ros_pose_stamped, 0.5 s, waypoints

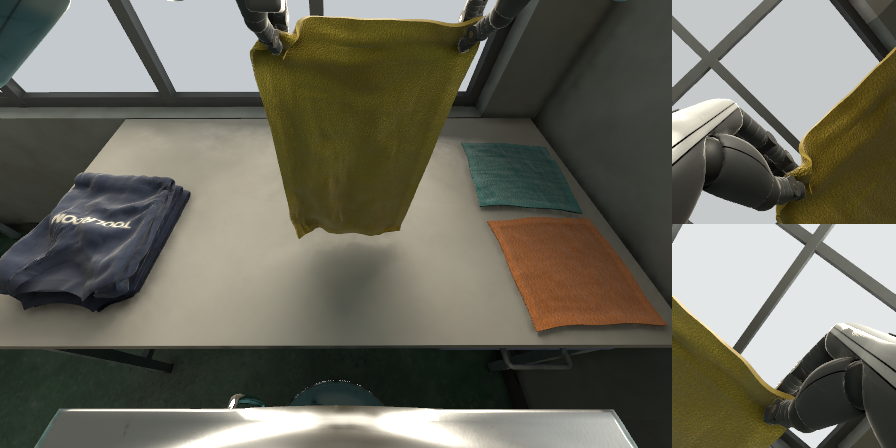R 516 -152 1187, 43 21 -88, 87 14 47, 0, tips 13 38 125, 17 51 126, 3 51 126. L 507 68 1188, 46 -10 -88, -86 19 -47, 2, tips 14 -38 125, 19 -54 126, 4 -54 126. Base. Head 0 55. Camera 158 -1 1306, 58 0 -82, 0 -100 0
right_pose: {position: {x: 0.5160, y: -0.1524, z: 1.1873}, orientation: {x: 0.616, y: 0.747, z: 0.228, w: 0.102}}
right_gripper: {position: 0.0000}
right_thumb: {thumb_x: 0.0129, thumb_y: 0.0380, thumb_z: 0.1255}
right_index: {index_x: 0.0168, index_y: 0.0513, index_z: 0.1256}
right_middle: {middle_x: 0.0034, middle_y: 0.0510, middle_z: 0.1257}
left_pose: {position: {x: 0.5066, y: 0.0676, z: 1.1883}, orientation: {x: -0.607, y: 0.757, z: -0.190, w: 0.152}}
left_gripper: {position: 0.0017}
left_thumb: {thumb_x: 0.0139, thumb_y: -0.0377, thumb_z: 0.1252}
left_index: {index_x: 0.0191, index_y: -0.0545, index_z: 0.1261}
left_middle: {middle_x: 0.0038, middle_y: -0.0544, middle_z: 0.1265}
base: {forward: 0.0000, left: 0.0000, turn_left: 0.000}
head: {pan: 0.001, tilt: 0.959}

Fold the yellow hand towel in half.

right_pose: {position: {x: 0.5166, y: -0.1514, z: 1.1872}, orientation: {x: 0.616, y: 0.747, z: 0.227, w: 0.103}}
right_thumb: {thumb_x: 0.0170, thumb_y: 0.0634, thumb_z: 0.1157}
right_index: {index_x: 0.0197, index_y: 0.0348, index_z: 0.1191}
right_middle: {middle_x: 0.0044, middle_y: 0.0439, middle_z: 0.1219}
left_pose: {position: {x: 0.5073, y: 0.0692, z: 1.1880}, orientation: {x: -0.607, y: 0.757, z: -0.190, w: 0.152}}
left_gripper: {position: 0.0000}
left_thumb: {thumb_x: 0.0177, thumb_y: -0.0624, thumb_z: 0.1155}
left_index: {index_x: 0.0194, index_y: -0.0392, index_z: 0.1190}
left_middle: {middle_x: 0.0047, middle_y: -0.0453, middle_z: 0.1220}
base: {forward: -0.0216, left: -0.0885, turn_left: 0.009}
head: {pan: 0.003, tilt: 0.957}
